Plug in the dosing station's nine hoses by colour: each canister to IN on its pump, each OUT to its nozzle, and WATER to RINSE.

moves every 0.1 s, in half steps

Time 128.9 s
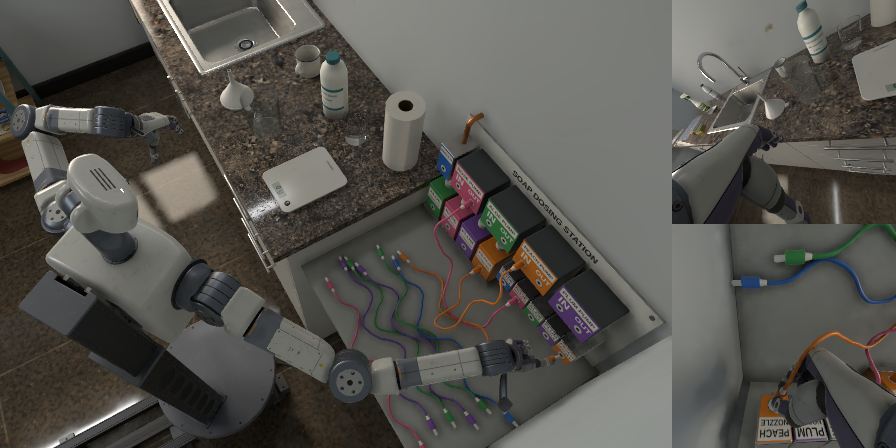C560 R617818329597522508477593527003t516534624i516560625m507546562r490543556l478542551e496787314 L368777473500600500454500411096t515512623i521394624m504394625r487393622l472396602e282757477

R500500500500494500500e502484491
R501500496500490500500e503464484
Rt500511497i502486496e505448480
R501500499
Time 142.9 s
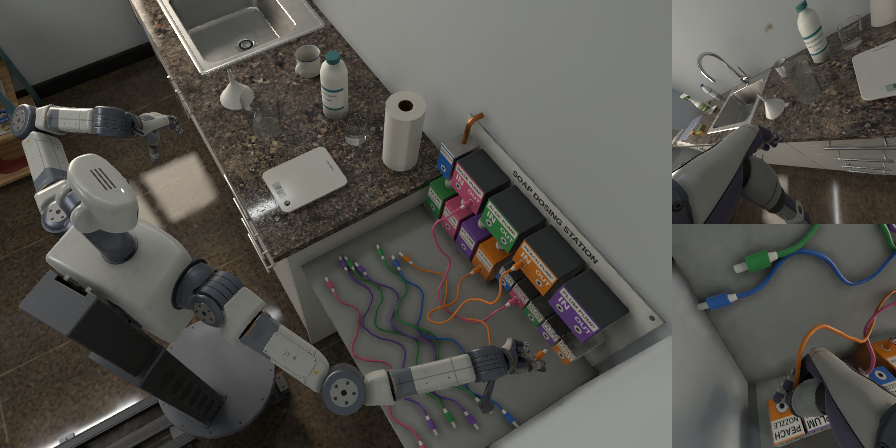C560 R614820326597522491486583555000t509550621i519537620m507546562r490543556l478542551e492786306 L368777473500600500454500411096t515512623i521394624m504394625r487393622l472396602e282757477

R499502499530530503500
R499502499530528503500
R499504499530528500500
R497506497528530501500
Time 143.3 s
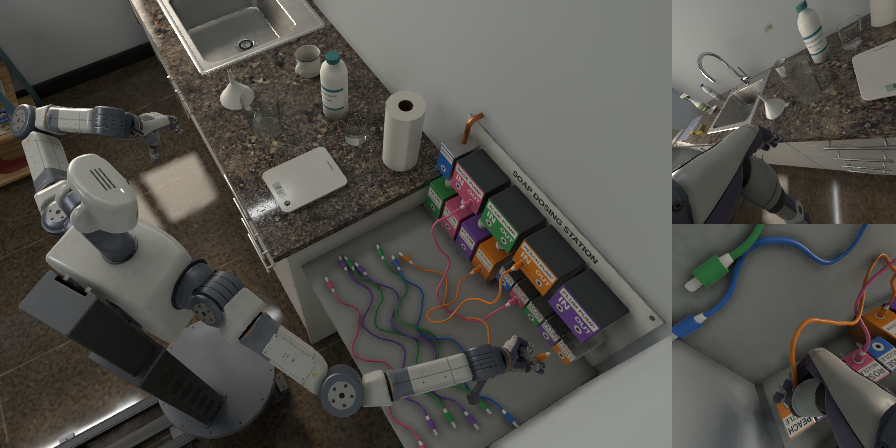C560 R614820325593526476499569572000t509550621i519537620m507546562r490543556l478542551e491789306 L368777473500600500454500411096t515512623i521394624m504394625r487393622l472396602e282757477

R497506497528530501500
R496506496528530501500
R496508496530530500500e493512496
R496508496530530500500
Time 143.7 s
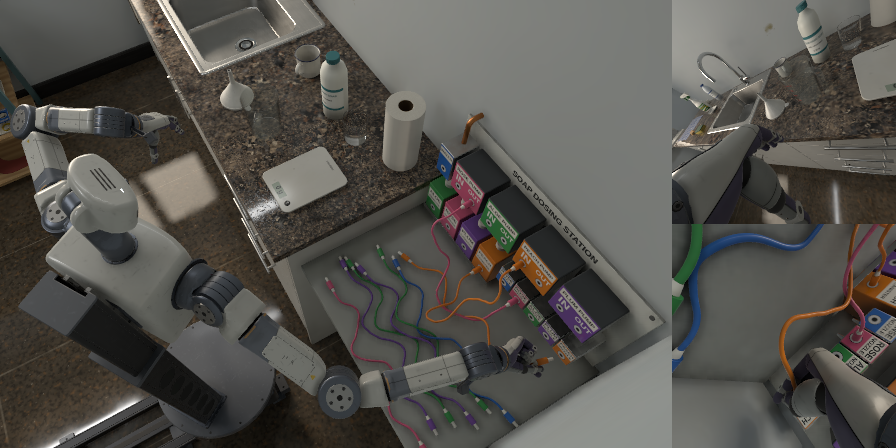C560 R613822324587533463516553584000t509551621i519537620m507546562r490543556l478542551e490792306 L368777473500600500454500411096t515512623i521394624m504394625r487393622l472396602e282757477

R494510495528528501500
R494512492530528503500
R494512492531530501500
R494512492531530501500
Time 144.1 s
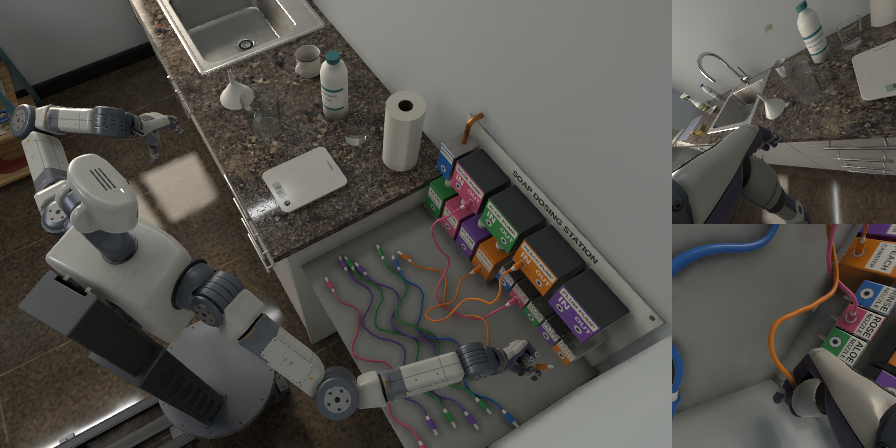C560 R611825322578543454533535588000t509551621i519537620m507546562r490543556l478542551e488796306 L368777473500600500454500411096t515512623i521394624m504394625r487393622l472396602e282757477

R494514492530530500500
R494516492528530501500
R494520492528530501500
R494518492528528501500
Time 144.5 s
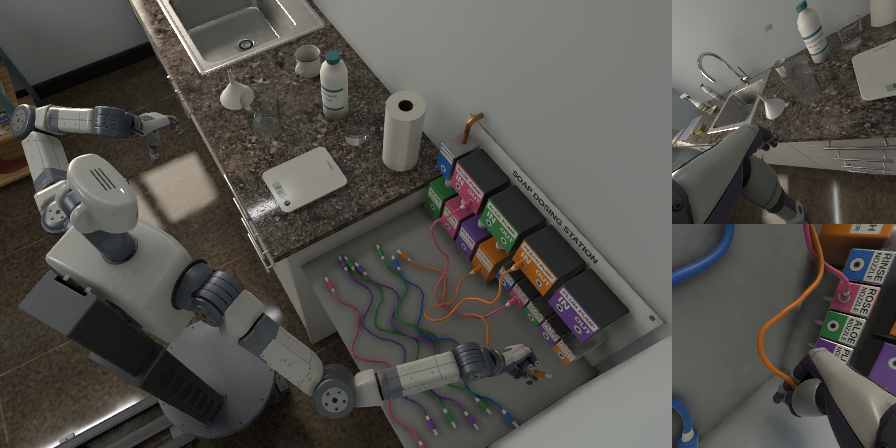C560 R610828320567553449551517584000t509551621i519537620m507546562r490543556l478542551e487801308 L368777473500600500454500411096t515512623i521394624m504394625r487393622l472396602e282757477

R492524491528528501500
R492532491527528500500
R493542493524524500500
R496546496
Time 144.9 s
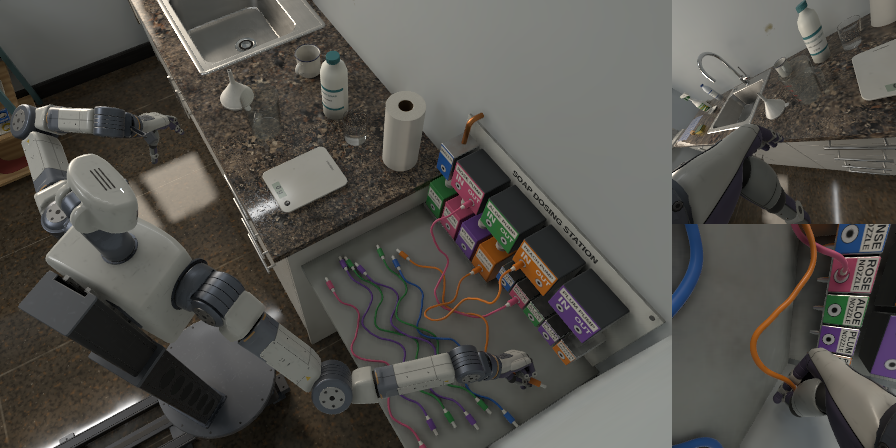C560 R608835318557563448566501575000t509551621i519537620m507546562r490543556l478542551e485808312 L368777473500600500454500411096t515512623i521394624m504394625r487393622l472396602e282757477

R499540499
R500526500500500500500
hold
hold
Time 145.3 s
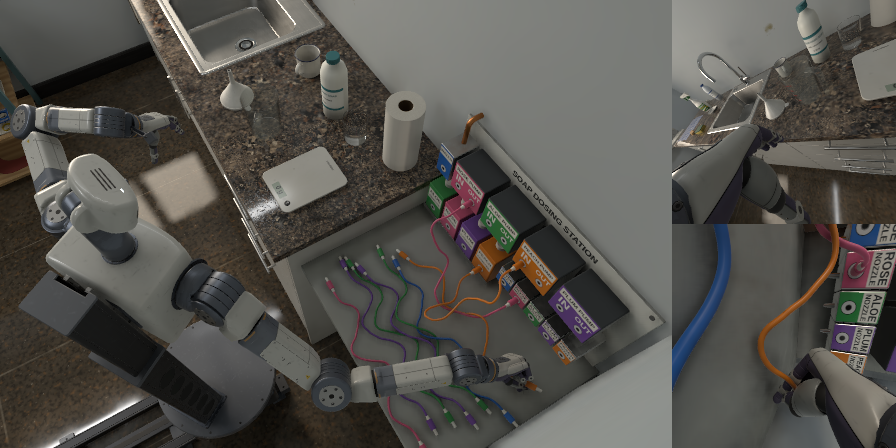C560 R608841318557564448568500574000t509551621i519537620m507546562r490543556l478542551e485809314 L368777473500600500454500411096t515512623i521394624m504394625r487393622l472396602e282757477

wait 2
Rt508514493i502489493m500499501
Rt507502498i500502500m500500502r500499502l500499501
Rt506483503i497522505m500500506r500498506l501498505
Rt506472504i496533505m499499510r500498509l501498508
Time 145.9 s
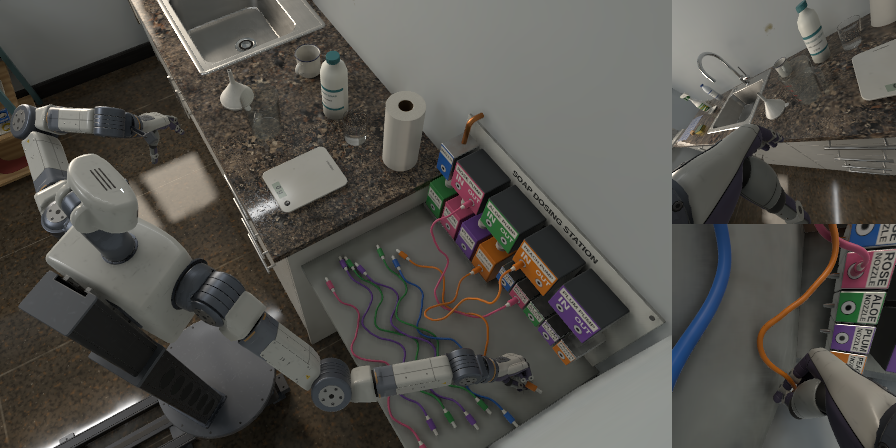C560 R608841318557564448567500574000t509550620i519539620m507545564r490542558l478540552e485809314 L368777473500600500454500411096t515512623i521394624m504394625r487393622l472396602e282757477

Ri495536506m499499510
Rm500499507
Ri499508501r500500502l500500502
Ri500499500
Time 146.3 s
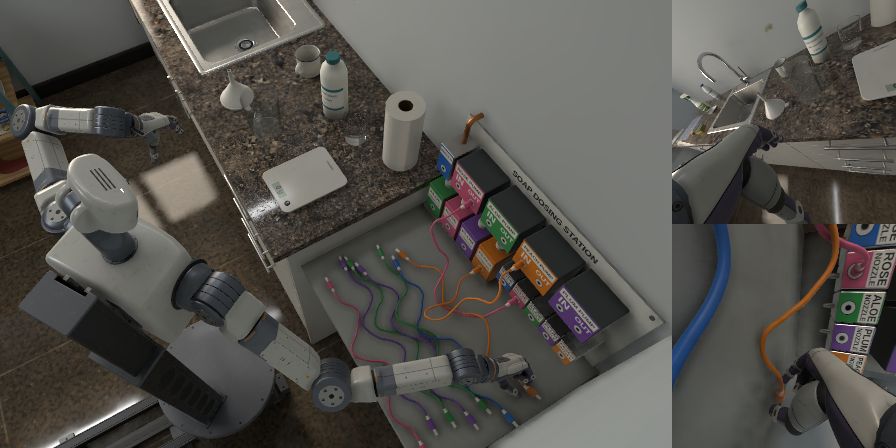C560 R608841318557564448567500574020t515524624i515573626m506544574r490541565l479539559e485809314 L368777473500600500454500411096t515512623i521394624m504394625r487393622l472396602e282757477

hold
hold
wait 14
R505500497503500505500t500501500i500498500
R511500497508498509500t501508499i501492499m500500499r500500499l500500499
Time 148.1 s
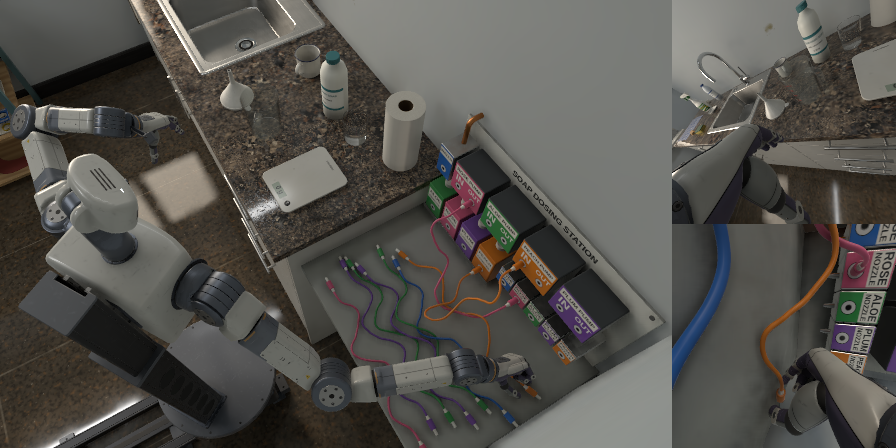C560 R608841318556565449568500574020t515522624i515571625m507544575r490540566l479539560e485809314 L368777473500600500454500411096t515512623i521394624m504394625r487393622l472396602e282757477

R514498496511496512500t500503500i500497500m499500500r500500501l501500500
R512502495512496513500t501509498i501491498m500500499r500500499l500500499
R512500495512496513500t499498500i499502500m500500501r500500501l500500501
R512498495511496512500t499498501
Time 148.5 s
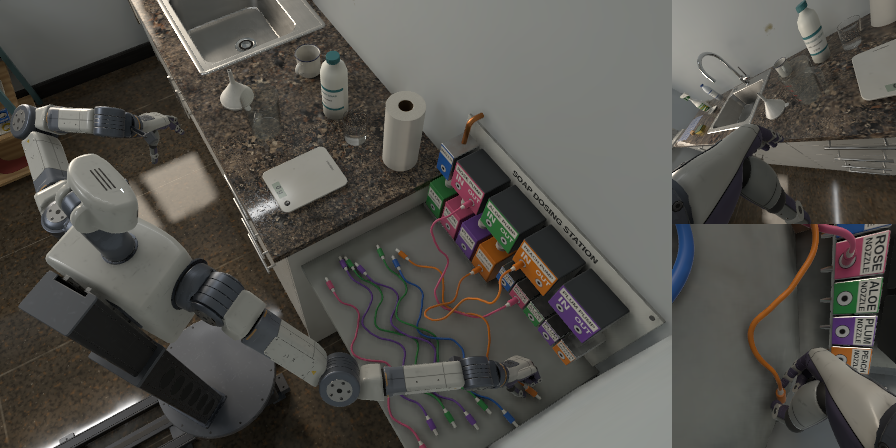C560 R610841317551574456566500576009t516529623i516564624m506544574r490540565l479539559e491802316 L368777473500600500454500411096t515512623i521394624m504394625r487393622l472396602e282757477

hold
Rt500498501
Rm500500499
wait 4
R500502500t500506500i500496501
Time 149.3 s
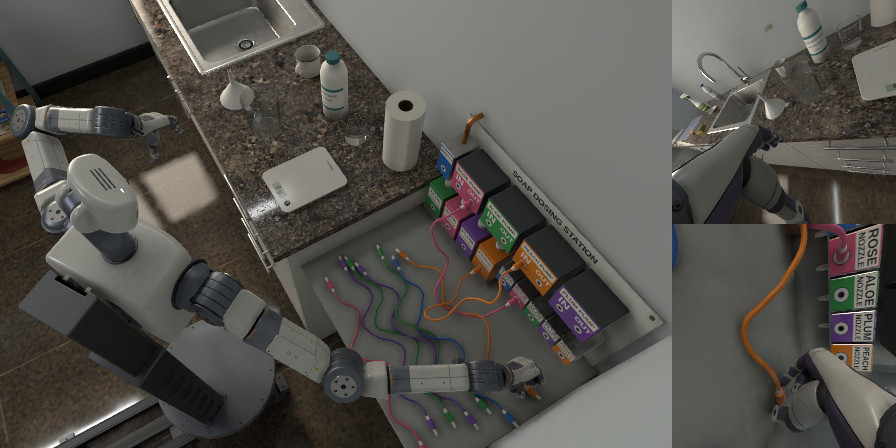C560 R611841317549577458565500576016t515525625i515568625m507544574r490540566l478539560e493800317 L368777473500600500454500411096t515512623i521394624m504394625r487393622l472396602e282757477

R500504500
Rt500506500i500495500
Rt500505500i501493500
Rt500505500i501493500
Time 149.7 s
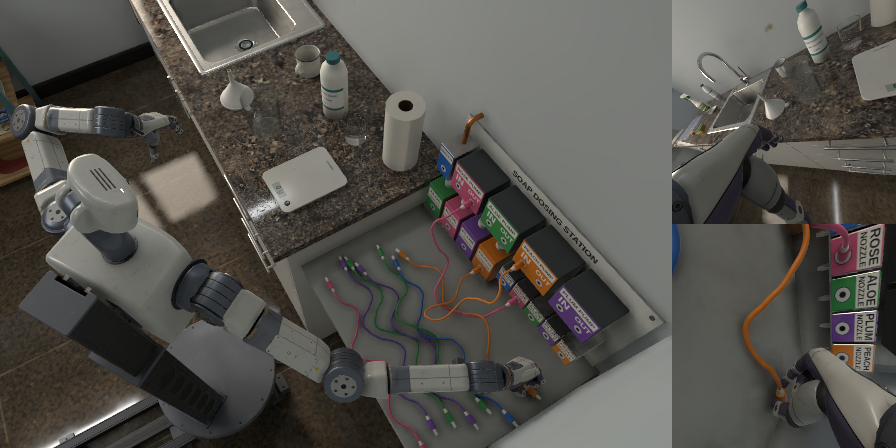C560 R611841317549577458565500576007t515532625i515563626m507544574r490540566l478539560e493800317 L368777473500600500454500411096t515512623i521394624m504394625r487393622l472396602e282757477

Rt500505500i501494500
Rt500504499i501494499l501500499
Rt501512496i502487495m500500498r500500498l501500498
Rt502520492i504479491m500500497r500500497l501500497
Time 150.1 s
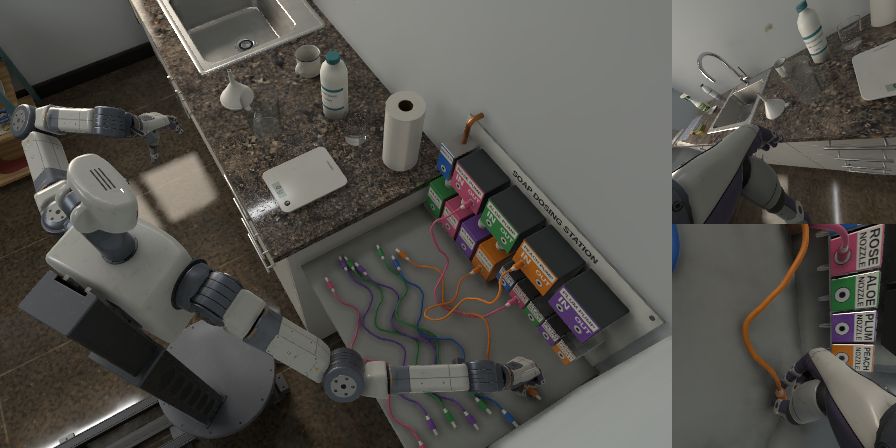C560 R611841317549577458565500576003t515533625i516560626m507544574r490540566l479539559e493800317 L368777473500600500454500411096t515512623i521394624m504394625r487393622l472396602e282757477

R500496500t502524490i504477489m500500497
R501472501500498503500i503477490m500500497r500500497l501500497
R503446505497492503500t502521492i501479491m500500497r500500497
R511424518489478506500t504517494i499481492m500500497l500500498
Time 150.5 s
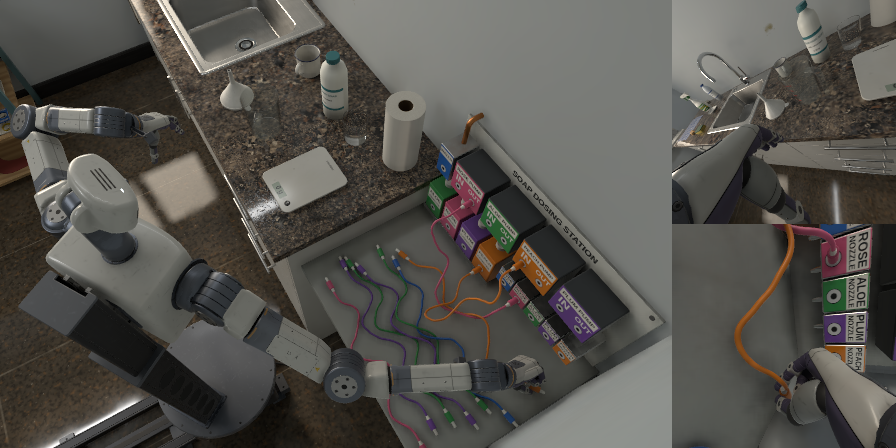C560 R612836318549577459563501578000t513544621i521550623m507544570r490540562l479539556e493798316 L368777473500600500454500411096t515512623i521394624m504394625r487393622l472396602e282757477

R513426528481462512500t503506498i498493497m500500497r500500497l500500498
R511434526474454511500t505509497i501491496m500500497l500500498
R504448517469452507500t505511496i501489495m500500497r500501497l500501498
R496462507468452503500t506513495i502486494m500500497r500501497l500501498
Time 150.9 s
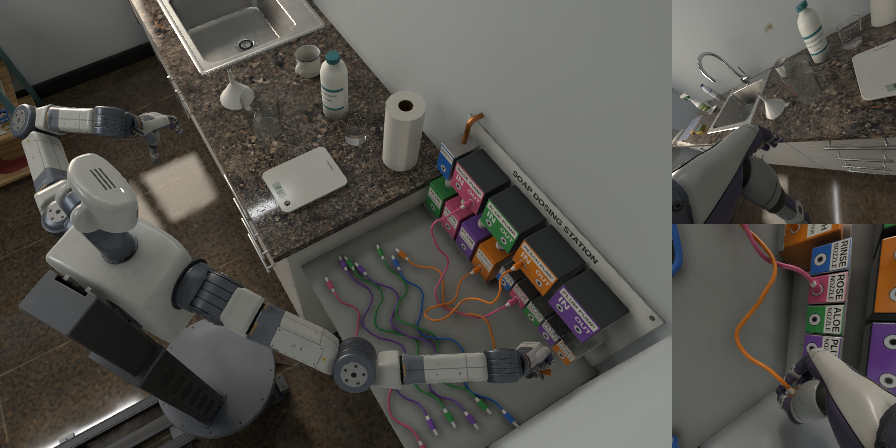C560 R614823322556573461538519591000t511543621i517550623m507544566r490540559l479539553e500785320 L368777473500600500454500411096t515512623i521394624m504394625r487393622l472396602e282757477

R492470503467452500500t506515494i503485493m500500497l500501498
R489476501464452498500t506513495i502487494m500501498r500501498
R490478499464454495500t504505499i498494498m500501498l500501499
R490482496463454494500t505504499i500496498r499501499
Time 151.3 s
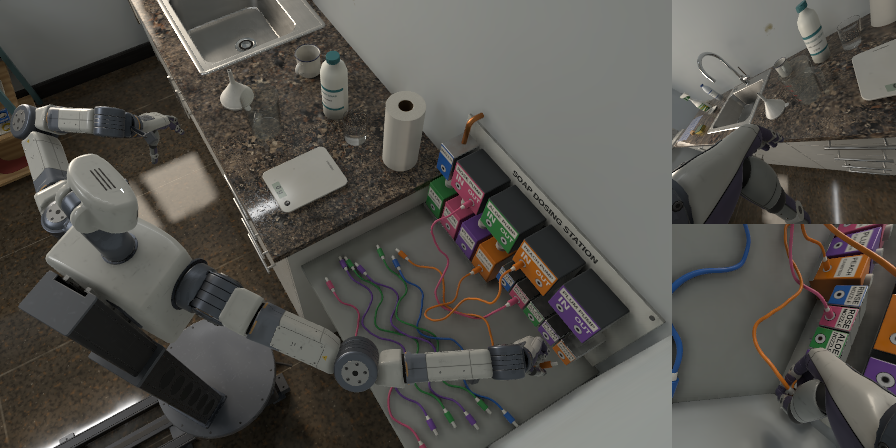C560 R613817323569564465507542591000t511543622i518550623m507545563r490542557l479541551e500781318 L368777473500600500454500411096t515512623i521394624m504394625r487393622l472396602e282757477

R490486496463456491500t505505499i500495498r499501499l500501499
R490490496463456491500i501494498
R488494495461458489500r500501499
R490496496460460488500
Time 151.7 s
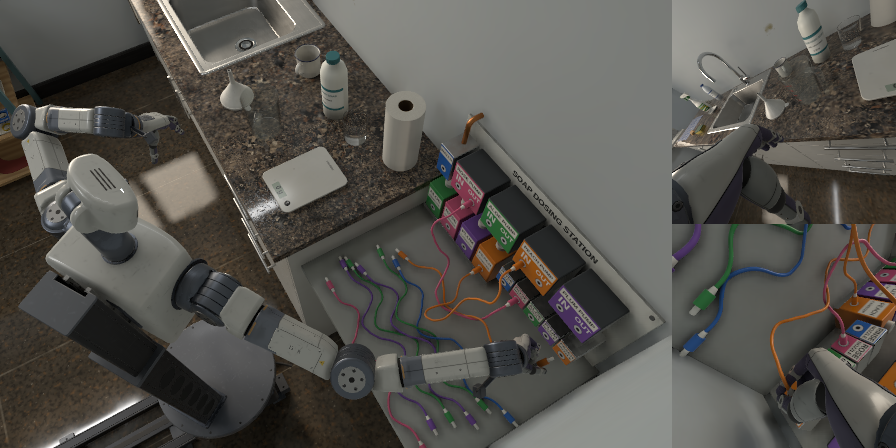C560 R611814323582550473485565574000t511542622i517550624m507545562r490542556l478542551e498783314 L368777473500600500454500411096t515512623i521394624m504394625r487393622l472396602e282757477

R491500498460462485500t505507498r500501500
R494502500458464484500i501493497
R497508500455466484500
R505518507455476481500
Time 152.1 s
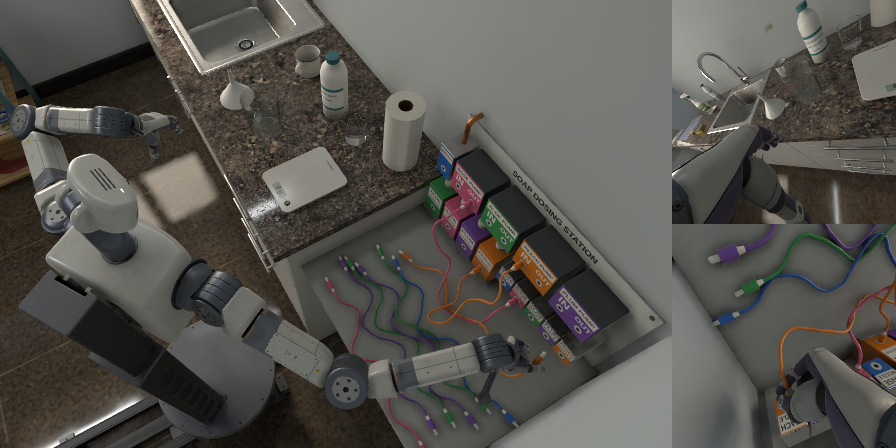C560 R610814323592535483477585547000t511541623i517550624m507545562r490543556l478542551e495787310 L368777473500600500454500411096t515512623i521394624m504394625r487393622l472396602e282757477

R511528515455486478500
R526528525468496482500
R540520530484502488500t505509497i502492497
R537508522494504492500t504496502i500501502m500499512r500497510l501497509
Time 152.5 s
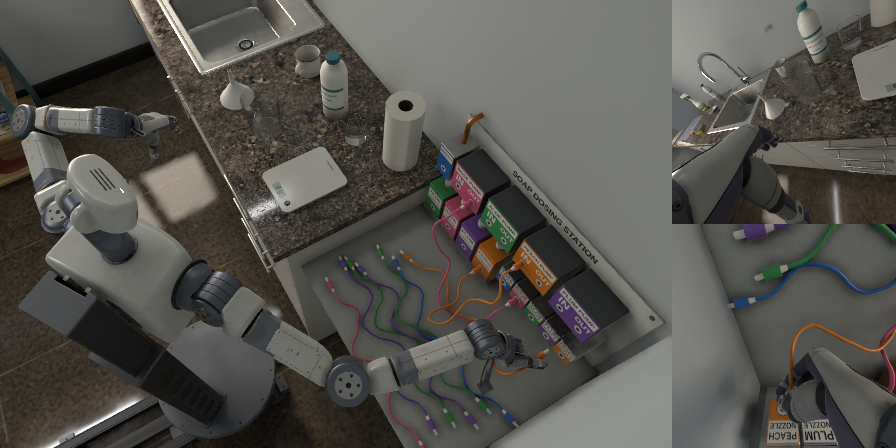C560 R615818327596519482485596524000t511542623i517550624m507545562r490543556l478542551e496786312 L368777473500600500454500411096t515512623i521394624m504394625r487393622l472396602e282757477

hold
Ri499499500
Rt502501500i500498499
R500500500500500500500t501510497i501491497m500500499r500500499l500501499
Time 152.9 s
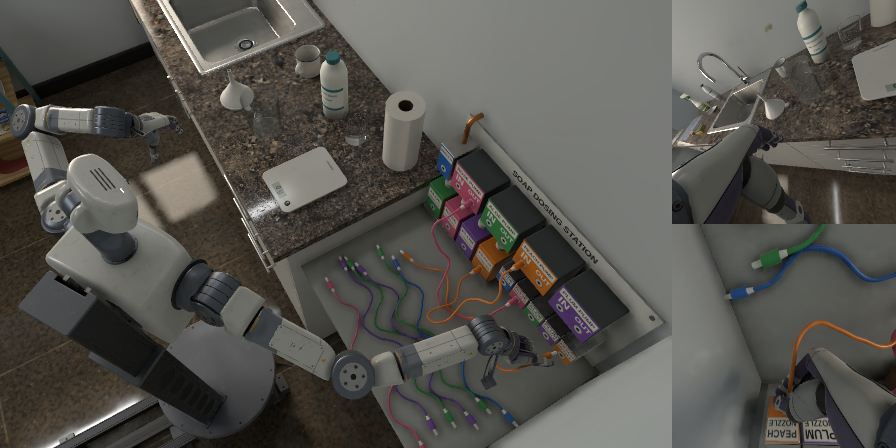C560 R617818328596517480487596523000t515536625i517549625m507544574r490540566l479539559e497785314 L368777473500600500454500411096t515512623i521394624m504394625r487393622l472396602e282757477

Rt501516495i502488495m500500497r500500497l501500497
hold
Rm500500497r500500497l501501497
Rm500500497r500500497l501500497
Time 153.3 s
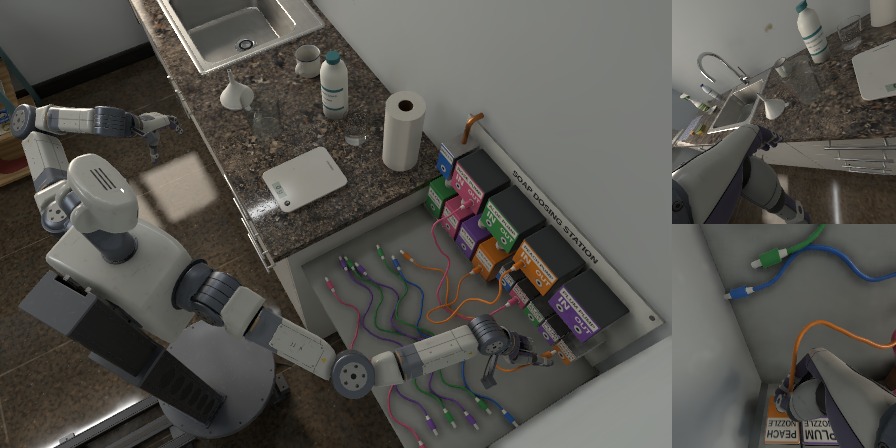C560 R617819328596517480487596523000t514539624i517549625m507544571r490540563l479539556e497785314 L368777473500600500454500411096t515512623i521394624m504394625r487393622l472396602e282757477

Rt502512496i502490496m500500497
R493496493508506500500t501510497i501492497m500500497r500500497l500500498
R486490485518512500500t501509498i501493498m500500497r500501497l500501498
R490486481527518500500t501507498i501494498m500500497
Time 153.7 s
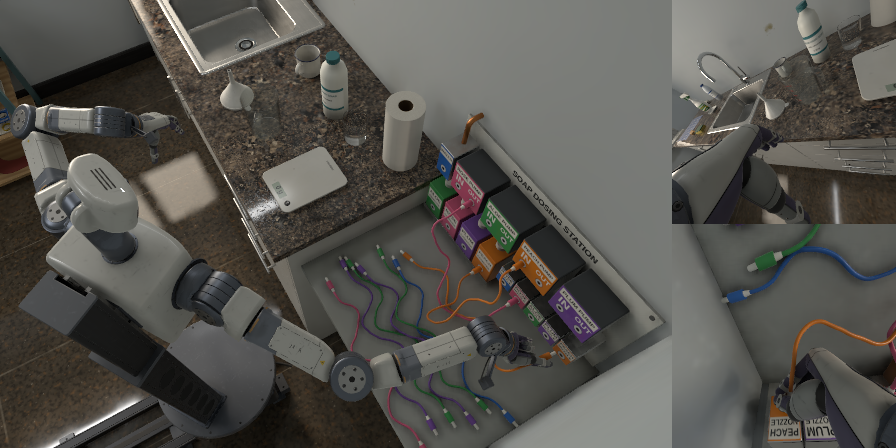C560 R617818327596518478488596527000t514539624i517549625m507544567r490540560l479539554e496786313 L368777473500600500454500411096t515512623i521394624m504394625r487393622l472396602e282757477

R504484487533522500500l500501499
R508488494535526499500t501507498m499500500r500501500l500501500
R508490497535526499500i501495498m500500501r500501501l500500501
R507494498535526499500m500500502r500501502l500500502
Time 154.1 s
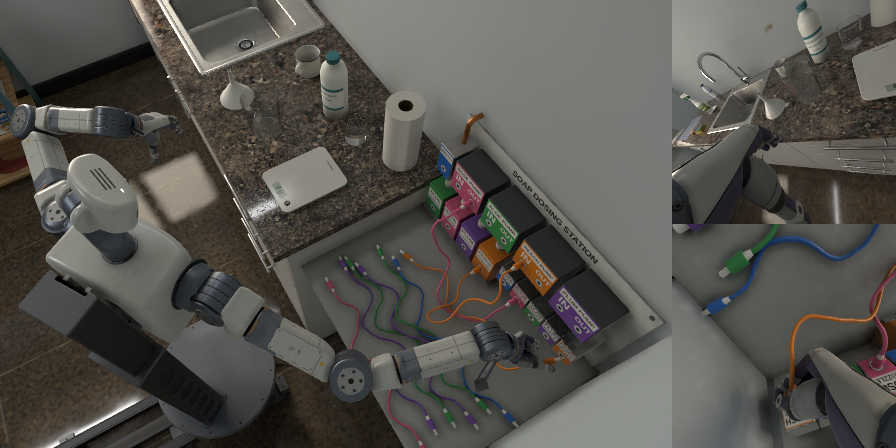C560 R617815324591525467496585552000t514539625i517549625m506544566r490541558l479541553e497787314 L368777473500600500454500411096t515512623i521394624m504394625r487393622l472396602e282757477

R505494497535526499500
R504496498535526499500
R503496497534526498500m500500501
R503496497534528498500
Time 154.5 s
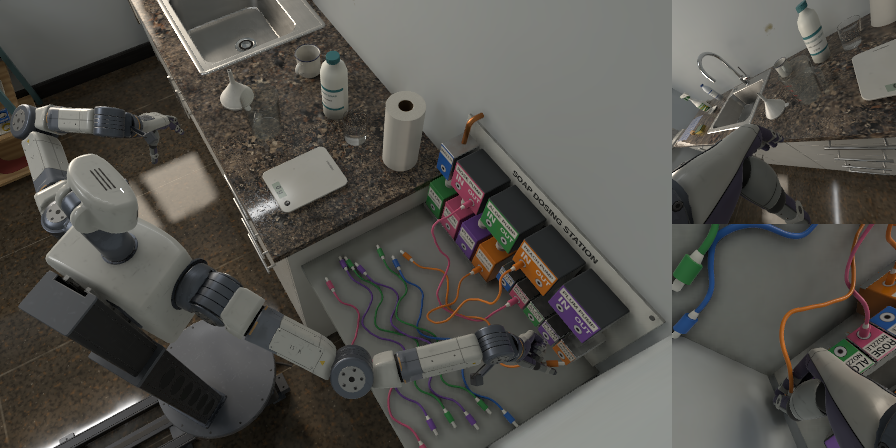C560 R617815323584533457508570571000t514538625i518548624m506544567r490542560l478541554e497787316 L368777473500600500454500411096t515512623i521394624m504394625r487393622l472396602e282757477

R500494497535528497500
R499492499535528497500
R497494497534528495500
R497494497532528497500r500499500
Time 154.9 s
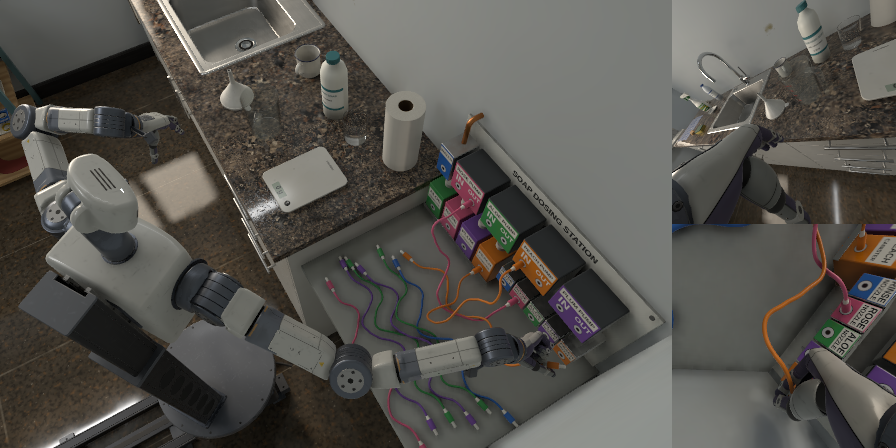C560 R617814323576543451526550583000t514538625i518548624m506544568r490542560l478541554e497790317 L368777473500600500454500411096t515512623i521394624m504394625r487393622l472396602e282757477

R494492497535528497500t501509498i500495499
R493488499535528497500i500495498
R489490498534528495500t501510497i501494497m500500499r500500499
R487484496532528494500l500500499
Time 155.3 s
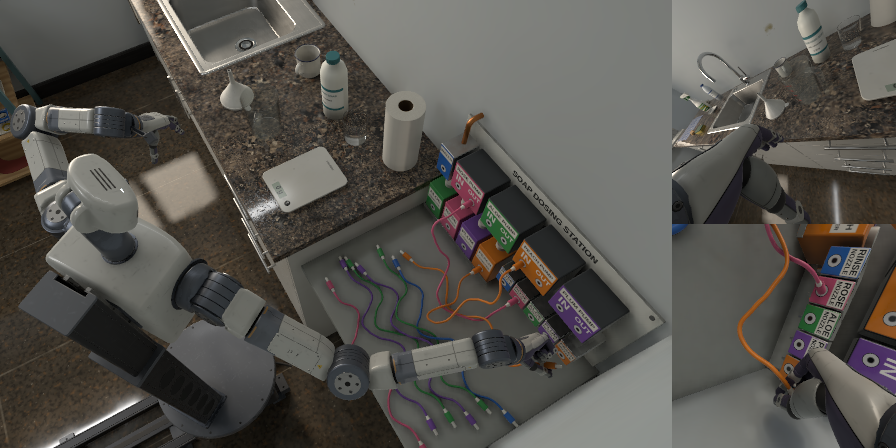C560 R615812322567553448544528586000t514540625i517550625m506544568r490541560l478541554e495794317 L368777473500600500454500411096t515512623i521394624m504394625r487393622l472396602e282757477

R483482495532528494500r500501499
R479474497532528494500m500500499
R473468497532528494500t501506498i500496499
R476450494524524494500
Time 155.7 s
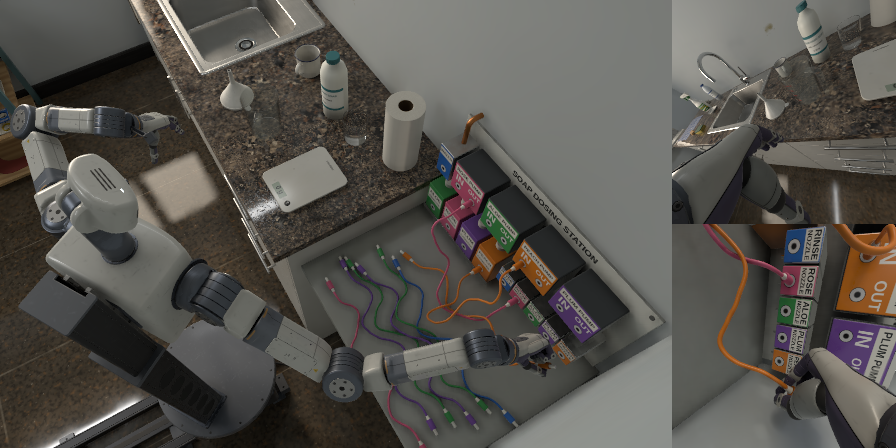C560 R611809322561561449559509580000t514540625i517550625m507544567r490542559l478540554e492800317 L368777473500600500454500411096t515512623i521394624m504394625r487393622l472396602e282757477

R481432491514520496500m500500501r500500501l501500501
R488420489507518498500i501492497
R492416491501516499500
R494416489500514500500m500500501
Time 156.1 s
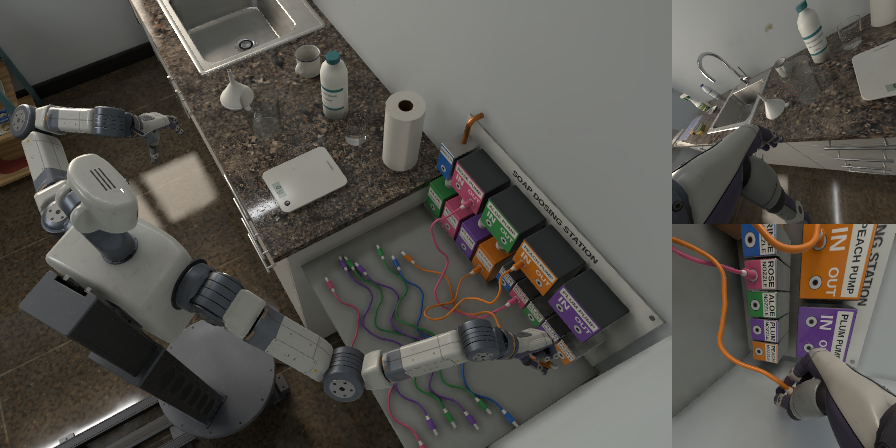C560 R607793319554564446571499571000t514540624i517550625m506544567r490542560l479540554e494797317 L368777473500600500454500411096t515512623i521394624m504394625r487393622l472396602e282757477

R494418489499514501500
R494428492500512500500i501496499
R495440493500510500500i501493498
R497464495500506500500
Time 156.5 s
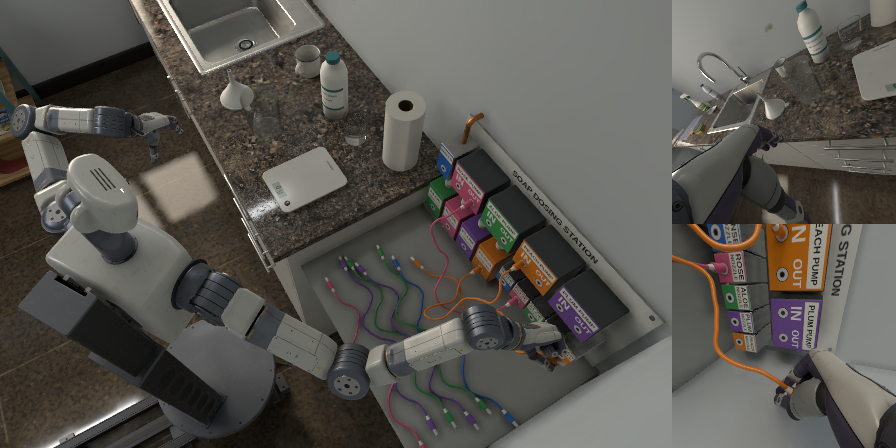C560 R606778318549564442576500564000t514540624i517551626m506544568r490542560l479540554e497788316 L368777473500600500454500411096t515512623i521394624m504394625r487393622l472396602e282757477

R500482497
hold
hold
hold
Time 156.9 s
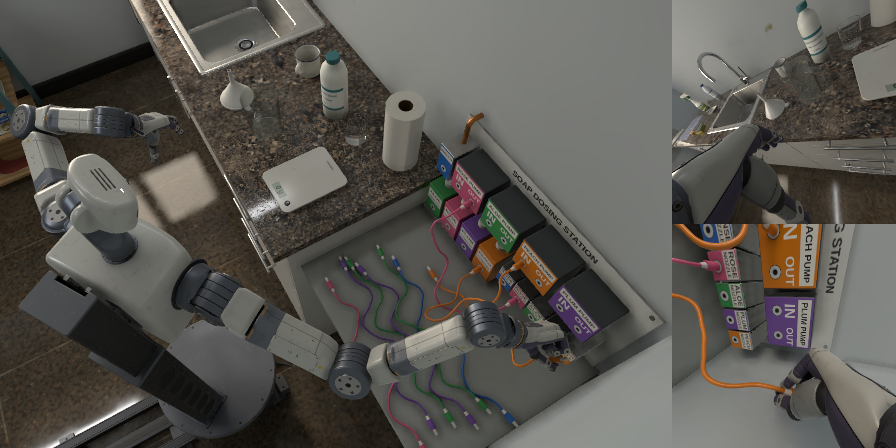C560 R606776317549564441577500564000t514539625i517550625m506544568r490542560l479540554e498787316 L368777473500600500454500411096t515512623i521394624m504394625r487393622l472396602e282757477

hold
hold
Rt501508498i501493497
Rt502509498i502492497m500500499
R491484495501500499500t502510497i501493497r499500499l500500499
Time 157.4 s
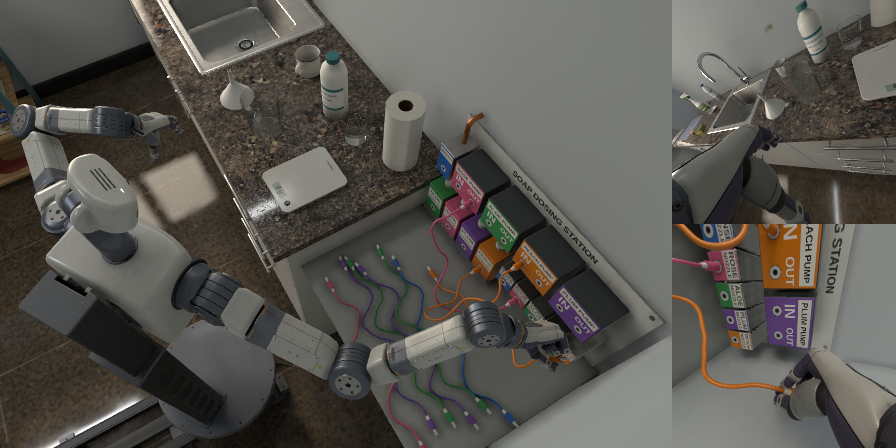C560 R606776317549564441577500564000t514540625i517550625m506544568r490542560l479540554e498787316 L368777473500600500454500411096t515512623i521394624m504394625r487393622l472396602e282757477

R478462488504498496500t502507498i501496499m500500498
R469442483507494493500m500500499
R464436481508494491500m500500501
R464434481508494491500i501492497r500500501l500500501
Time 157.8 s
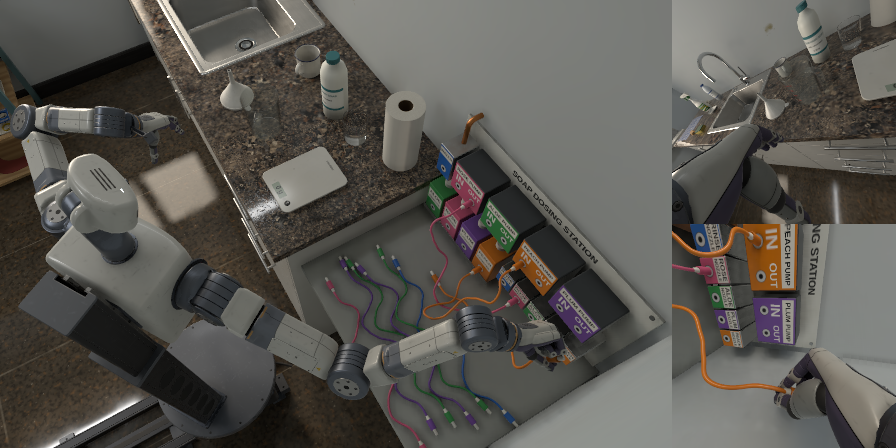C560 R601768315553564444575495566000t514541625i517551626m507544566r490542559l478541554e497788316 L368777473500600500454500411096t515512623i521394624m504394625r487393622l472396602e282757477

R465436482508494491500
R468434482508494491500i501492497
R468432485509494492500i500495498
R474428490511494491500
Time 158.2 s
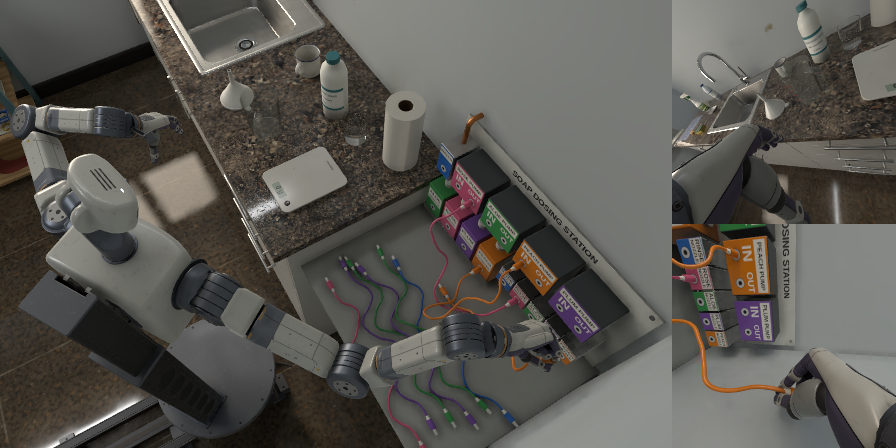C560 R594753311560564452571485569000t514540625i517551625m506544568r490542560l478541555e498786316 L368777473500600500454500411096t515512623i521394624m504394625r487393622l472396602e282757477

R480426498511496491500
R485426505511496491500i501494498
R491426510509496490500
R494428513511494488500m500500499
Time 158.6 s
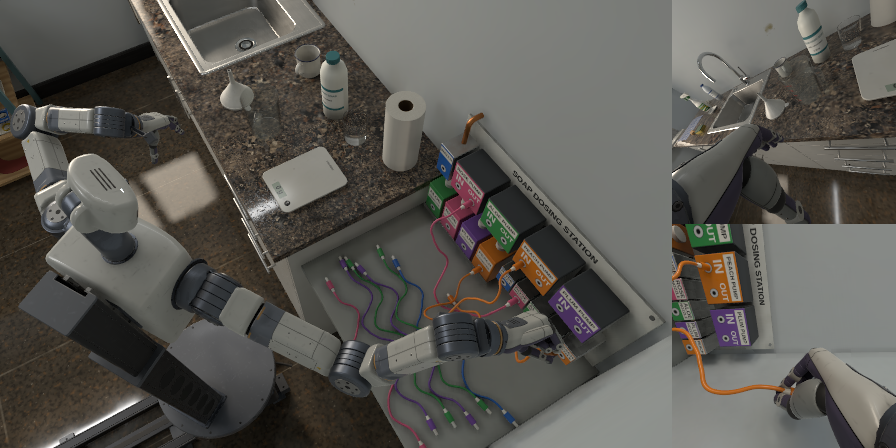C560 R591738312566562458568475569000t514540625i517551625m506544568r490542560l478541555e499779315 L368777473500600500454500411096t515512623i521394624m504394625r487393622l472396602e282757477

R495426514512494489500t501507498i501491497
R495426514512494489500r500500499l501500499
R495426514512494489500
R494432513512496489500t502508498
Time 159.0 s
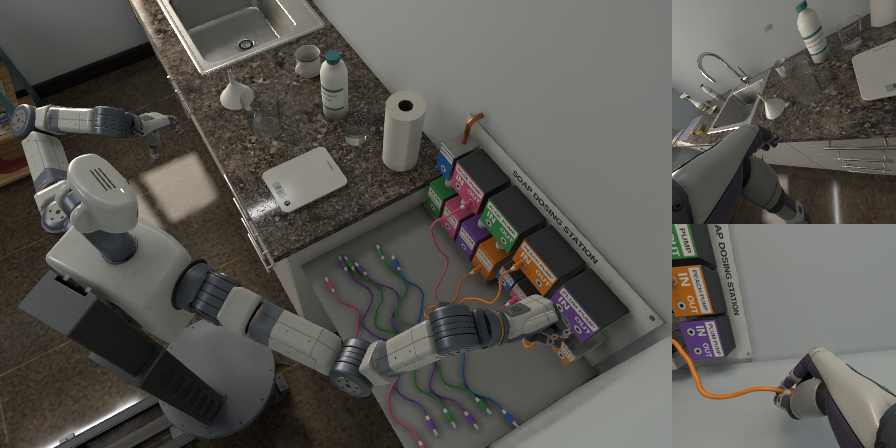C560 R590723316572560466562464569000t514540625i517550625m507544567r490542560l478541554e500770314 L368777473500600500454500411096t515512623i521394624m504394625r487393622l472396602e282757477

R495438512511496491500
R496460507507496493500m500500499
R500482503t502510497i502490497r500501499
Rt502511496i502489496m500500498r500501498l500501499
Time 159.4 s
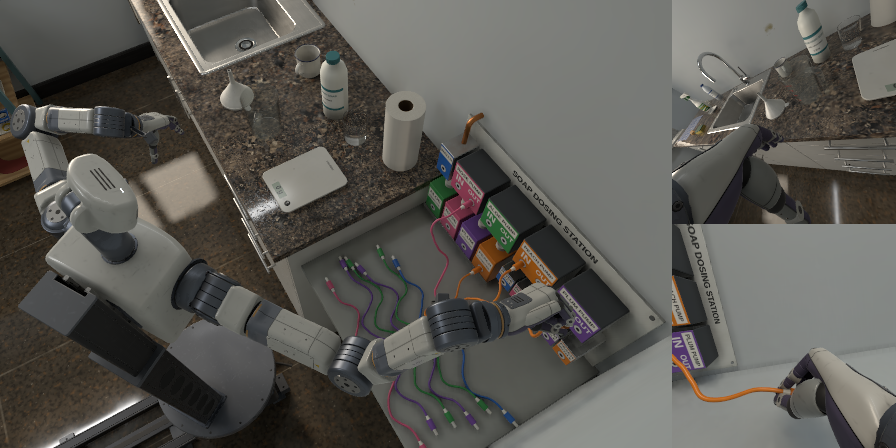C560 R589714317576558471559458569000t514540625i517550625m507544566r490542559l479540554e500764313 L368777473500600500454500411096t515512623i521394624m504394625r487393622l472396602e282757477

Rt502512496m500501498l500501498
Rt502513496i502488495m500501498r500501498
Rm500501498
Rl500500499
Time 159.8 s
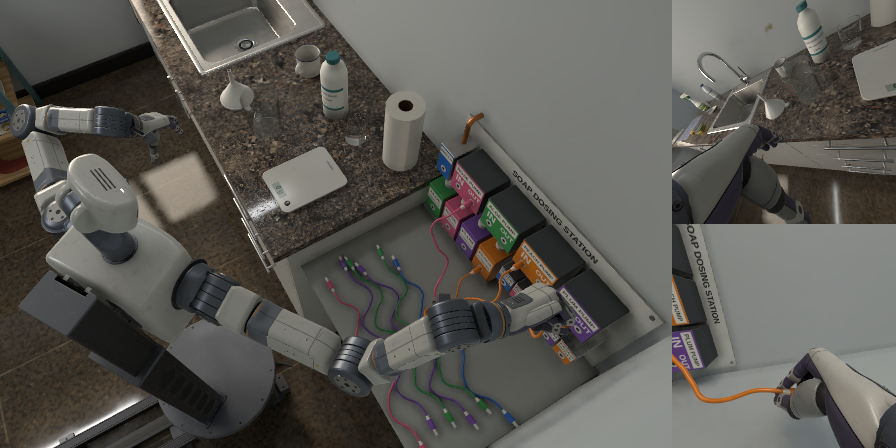C560 R590714317576558471559458569000t514540625i518549625m507545564r490543557l478541552e500764313 L368777473500600500454500411096t515512623i521394624m504394625r487393622l472396602e282757477

Rr500500499
hold
hold
hold
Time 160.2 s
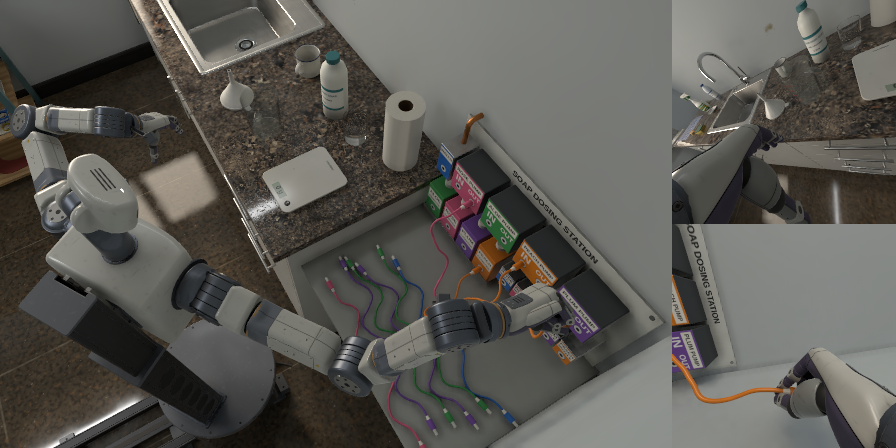C560 R590714317576558471559458569000t514540625i519549625m507545563r490543556l478541551e500764313 L368777473500600500454500411096t515512623i521394624m504394625r487393622l472396602e282757477

hold
hold
hold
hold
